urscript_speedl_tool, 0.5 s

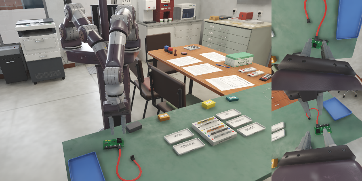R -97 509 727, 12 54 -84, -99 -1 -14, 43. L -84 502 624, 3 98 -18, -99 0 -15, 34. Camera 602, -1 46 89, 100 3 0

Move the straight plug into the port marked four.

speedl(in_tool([0.002, 0.001, -0.009, 0.00, 0.00, 0.00]), a=5) # right
rq_move(138) # right
speedl(in_tool([0.003, 0.001, -0.044, 0.00, 0.00, 0.00]), a=5) # left
rq_move(154) # left
